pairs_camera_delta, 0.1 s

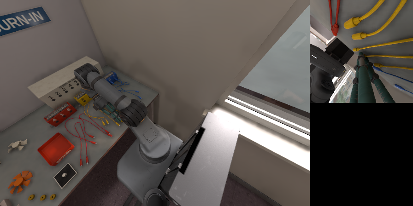R -251 116 779, 66 73 19, -46 19 87, 13. Base. Camera 723, 0 -58 -82

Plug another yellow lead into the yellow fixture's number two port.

position x=-3 y=-8 z=-7 rotation rx=+0.0 ry=+0.2 rz=+0.4 grip=-13
